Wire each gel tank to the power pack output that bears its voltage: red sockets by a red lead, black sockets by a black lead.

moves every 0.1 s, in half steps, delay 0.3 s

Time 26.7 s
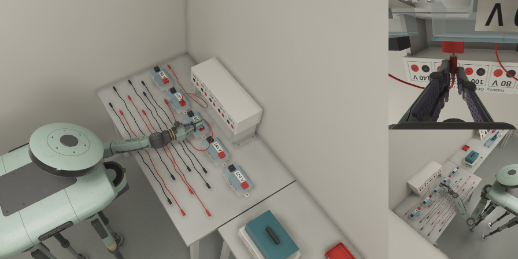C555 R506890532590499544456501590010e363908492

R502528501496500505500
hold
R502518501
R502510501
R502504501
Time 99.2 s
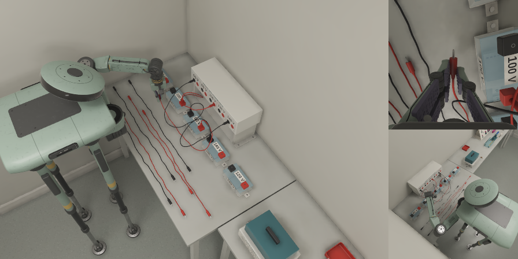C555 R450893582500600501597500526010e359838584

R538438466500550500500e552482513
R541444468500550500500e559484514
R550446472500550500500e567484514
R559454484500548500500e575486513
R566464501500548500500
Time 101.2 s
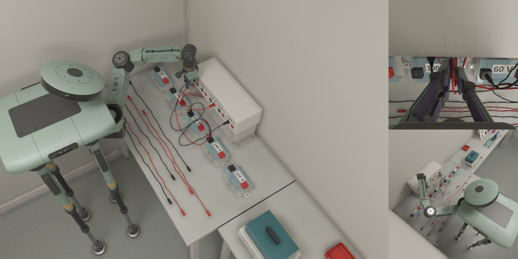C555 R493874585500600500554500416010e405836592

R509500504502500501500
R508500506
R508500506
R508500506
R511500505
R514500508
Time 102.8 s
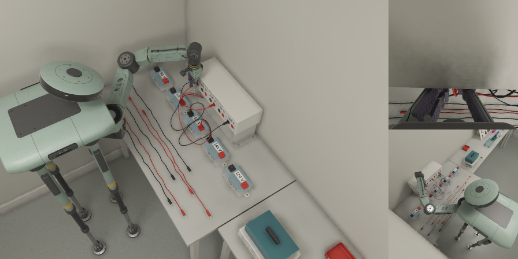C555 R498874588497600499554501416010e413836592

R498500499
hold
hold
R500500500500500500510
R500500500500500500508
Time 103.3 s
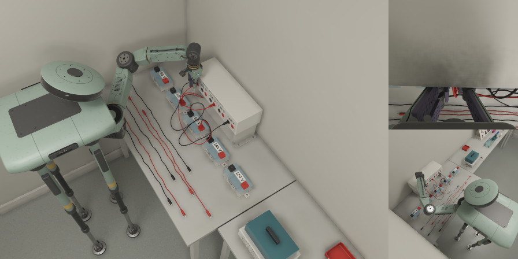C555 R498874588499600500554501416010e411836592

hold
hold
R498484499
R497456498
R496434482500504500500
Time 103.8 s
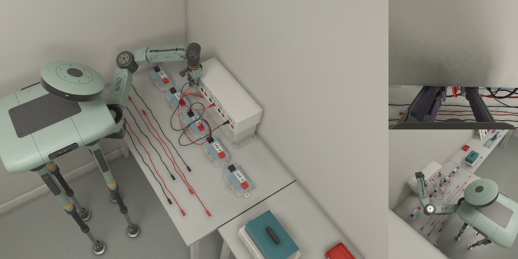C555 R498874588499600500554501416018e411836592

R497426456500512500500e509462484
R498444434500526500500e508468486
R499474417500546500500e512488494
R500500411500558500500e517508500
R502512415500560500500e522514501
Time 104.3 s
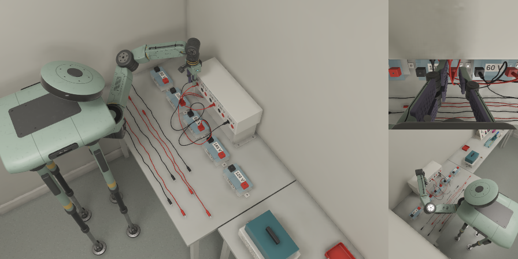C555 R497862584500600500551500414018e412830589

R502516420499560502500e526518502
R502516422497560500500e529518501
R501516424497560500500e530516500
R501516424499562502500e532512496
R503516425500560500500e524492490
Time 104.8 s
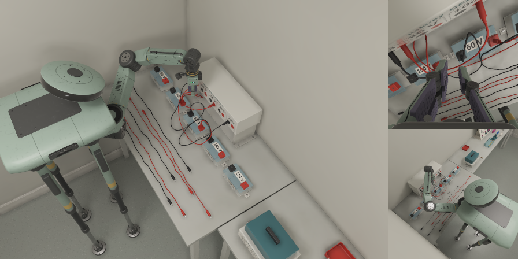C555 R497861561500600501503501400018e417831589

R501516424498558499500e525490489
R500516418498560499500e538502488
R501518417499560502500e548514488
R503518418499556502500e553514485
R501514427500546500500e549512484
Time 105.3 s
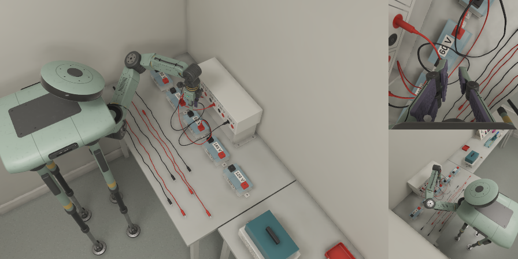C555 R497865541500600501449501414018e424831587

R499510447498532499500e534508488
R500506476498516499500
R501502496
hold
hold
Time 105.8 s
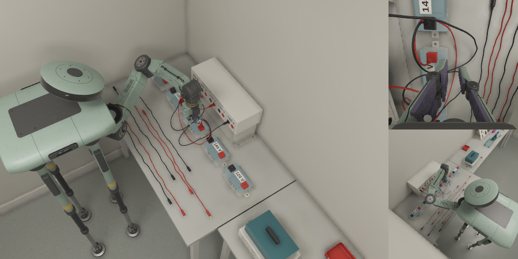C555 R497869521500600501416500446018e436834583

B498498500
B493492500
B485483500
B478475500
B472469501
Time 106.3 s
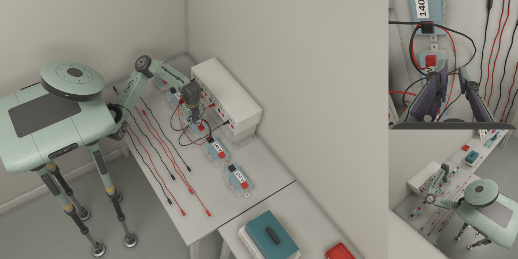C555 R497869520500600500415500448018e437834582

B468464501
B467462501
B468463500
B470467500
B473471501
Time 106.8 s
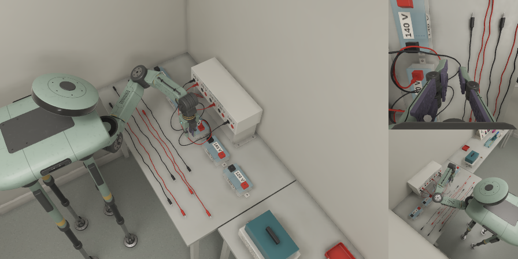C555 R493869500500600500415500447018e433834565

B480478501
B487485500
R502502501499500502500
hold
hold
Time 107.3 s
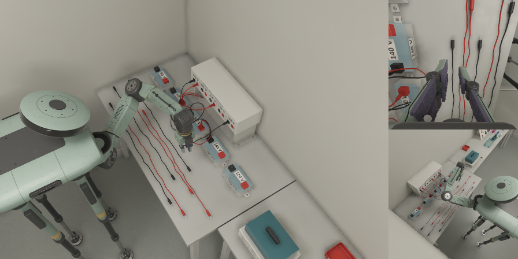C555 R489869479501600500415501447018e429834542

hold
hold
hold
hold
R503528500
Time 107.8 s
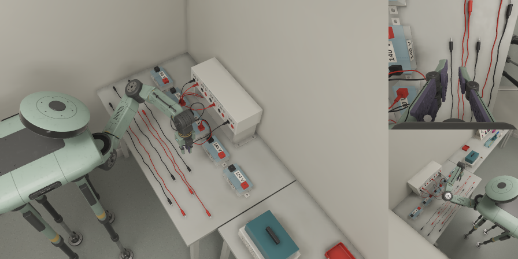C555 R489869478500600500415500447018e429834541

R504558501
R506572502
R506572502e500530510
R504560501
R504544501
R502524501
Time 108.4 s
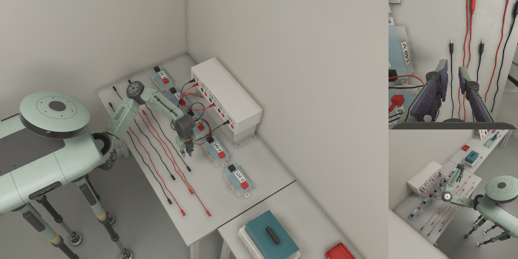C555 R490879478500600500415500447018e430840542

hold
hold
hold
hold
hold
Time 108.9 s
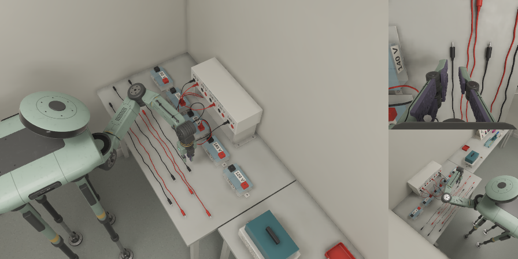C555 R491889478500600500415500447018e430844543

R502530501
R503560500
R502576501e501532506
R500574500
R500560500
R500546500
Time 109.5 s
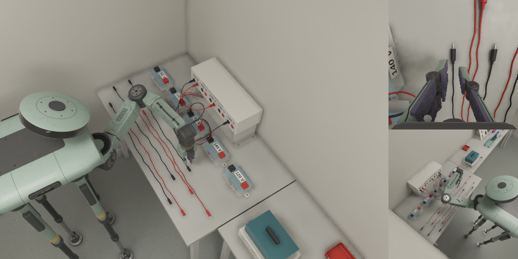C555 R491898478500600500415500447018e430848544

R500530500
R500520500
R500512500
hold
hold
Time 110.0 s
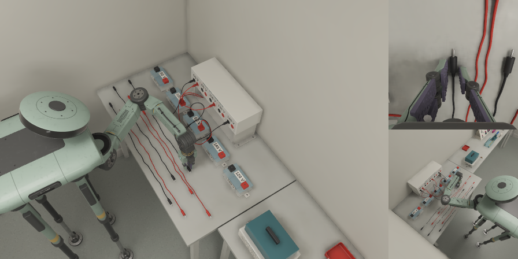C555 R491911479500600500415500447018e430855545

R500500500501500498481
hold
hold
hold
hold
hold
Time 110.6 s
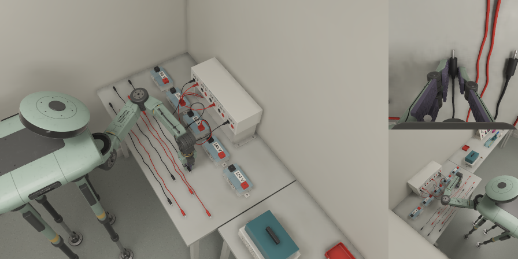C555 R491912478500600500415501447012e430856545

hold
hold
R496474509
R490444517500504500500e478470506
R483420527499516502500e470462508
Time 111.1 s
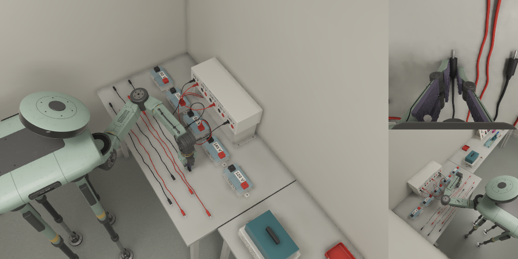C555 R491912478501600500415501447010e430856545

R477410535500528503500e467466508
R469410549502540501500e447454511
R462424562500546500500e429452513
R456440577500550500500e412460515
R452458586500552503500e407476516
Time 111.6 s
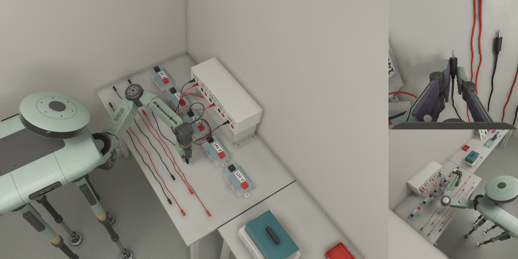C555 R488896484500600500410500457010e424849547

R447472593500554503500e402486512
R446482594502554501500e401488507
R445486599508554499500e396476496
R448486595518550496500e406486493
R448486598535542489500e403498491
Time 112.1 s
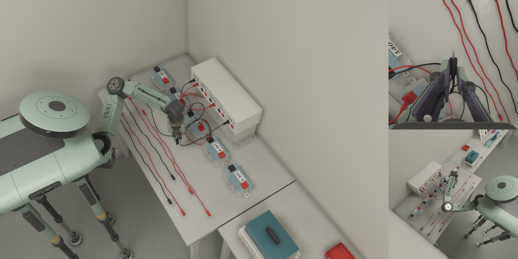C555 R476882505500600500400500502010e401840551

R448486598549534481500e396510486
R449486597554530477500e384524480
R451484598553528472500e372548471
R454484597551528468500e361574460
R454482597549528467500e358600446
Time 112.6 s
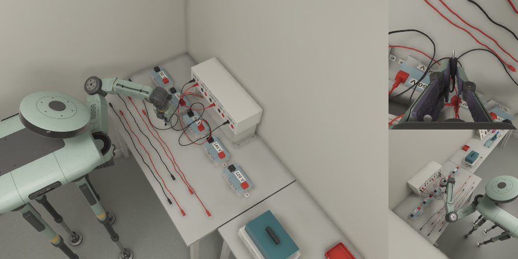C555 R462878532511597521410501543010e373839550

R454482597546528464500e364628428
R459484601544528460500e383654412
R477488607542528459500
R499496606541528458500
R527506602536526457500
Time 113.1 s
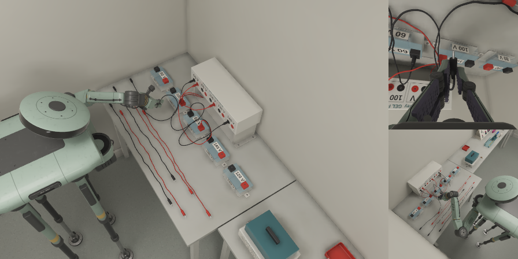C555 R450873558547571553424502565010e337861538

R549512595532524456500e523602475
R565524587528524458500e520542497
R568534577524522460500e513492517
R554548559517516470500e508468526
R534556538509510481500e507466525
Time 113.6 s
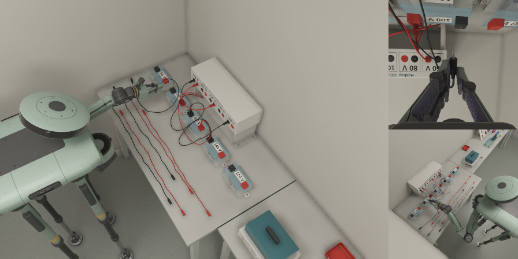C555 R452872586580526554444502583010e329898522

R519552519e504478515
R511540505500502497500
R504522501
hold
R500502500
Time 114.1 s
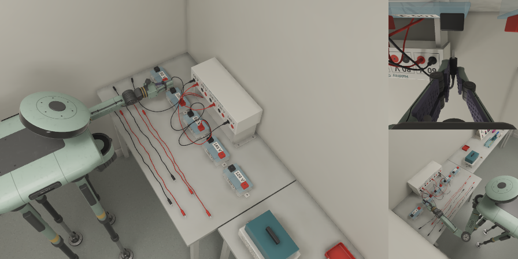C555 R464884599589500545455501589010e331893527

hold
hold
R501504498
R503508500
R503510500
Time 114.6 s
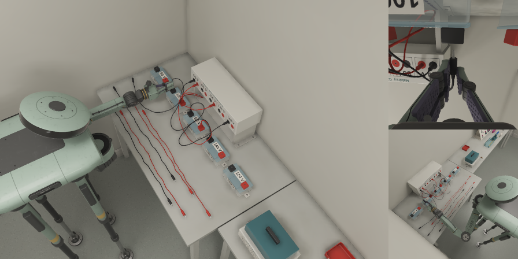C555 R464886599589500545455502589010e331894526

R503510500500502500500
R500510500e498486503
R500510500e497494500
R499512502e498500499
R500514500e501506498
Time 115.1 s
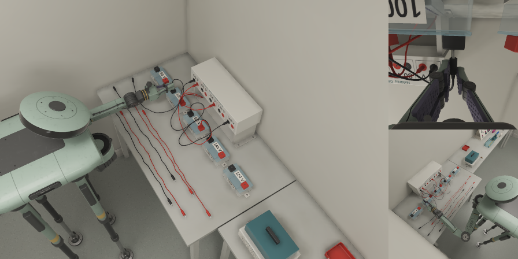C555 R465889599590500544456502590010e331895527

R500520500e500506497
R500530500e501506498
R500532500
R500534500
R500530500
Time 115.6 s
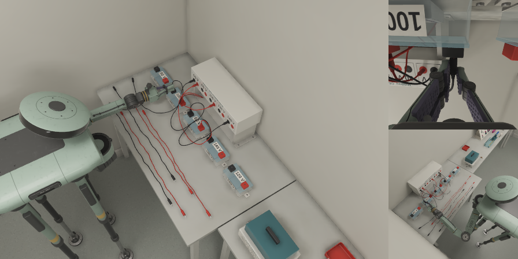C555 R464891599590498544456501590010e331895526

hold
R502524501
R502516501
R502510501
R500502500
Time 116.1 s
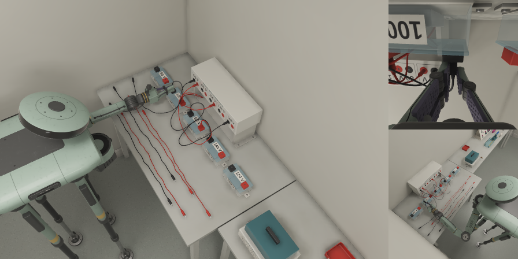C555 R464893599590496544456501590010e332897526

R500500500
hold
hold
R500500500499500502510
R500500500499500502508
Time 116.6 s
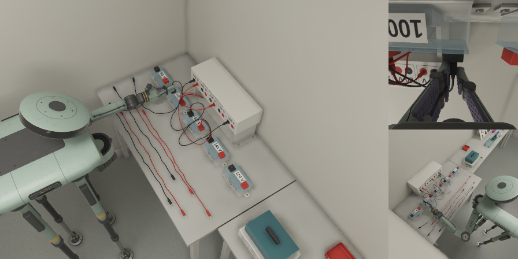C555 R464893599590499544456502590010e331895526

hold
hold
R494498495
R470490483
R449478475499496502500
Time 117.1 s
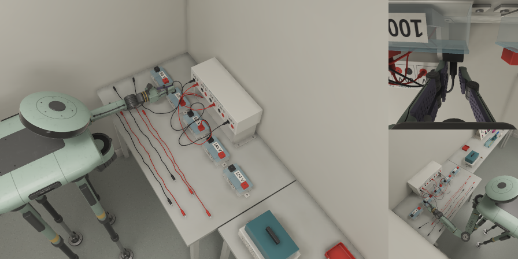C555 R464893599590500544456502590018e331894527

R452458477492484511500
R465448484485472524500e483494483
R480454490476460532500e502458521
R486462499471452536500e520404557
R489466505465446534500e544372579
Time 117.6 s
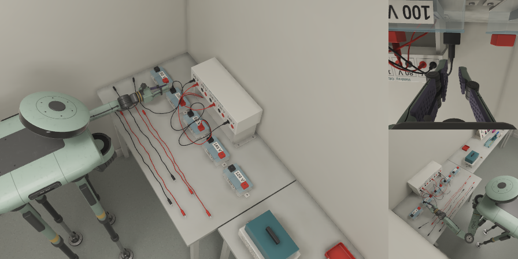C555 R455886595586507551449503586018e324892520

R486468505461444533500e567362584
R484470505456442530500
R480472510452442525500
R478478513450442521500
R475482514447440515500
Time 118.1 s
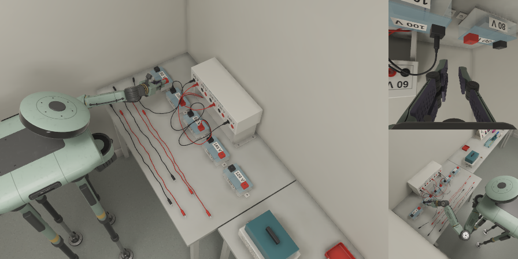C555 R451877595547549574415502553018e332868534

R475488514444440509500
R475494514445442504500e577460524
R475496514445444497500e563452512
R475498514447444491500e551466508
R475500517449442485500e541478505
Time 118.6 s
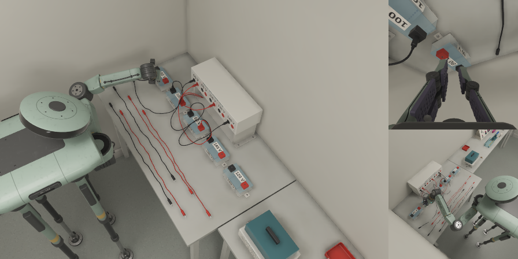C555 R444872598502585553400502500018e356845546

R477502518454442481500e529488504
R473500520467436481500e516496505
R472502522481430486500e502508504
R470504525491424491500e494506501
R470506528498424499500e494500498
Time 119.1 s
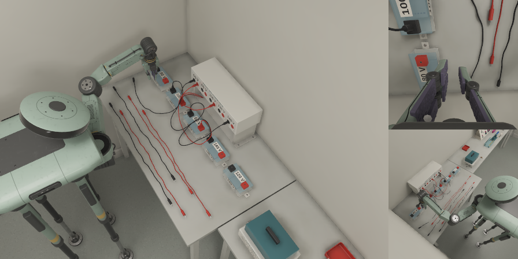C555 R437872602496600506414500448018e369837548

R468504526502422501500e492496497
R468504526502424501500e494496498
R466504527500422500500e494494495
R467504528500420500500
R468504526500422500500
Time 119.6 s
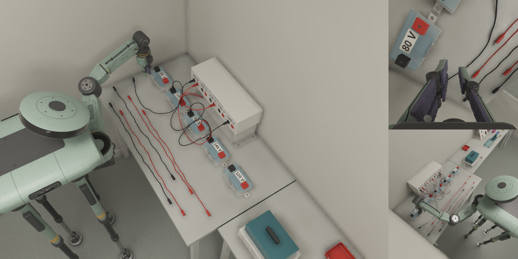C555 R429873609500600500468500405018e368838548

R468504526502422501500
R466504527502420501500e498494499
R467504528500422500500e501492498
R467504528500422500500e504496501
R466506530500420500500e506500502
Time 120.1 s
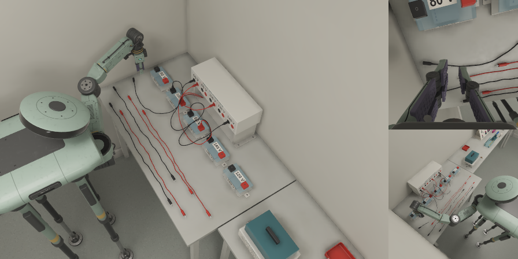C555 R421874617500600500541500409018e367838548

R463508530502422501500e506502502
R463512530502422501500e506504502
R466520527500422500500e503506502
R467526528500424500500
R472536524500430500500
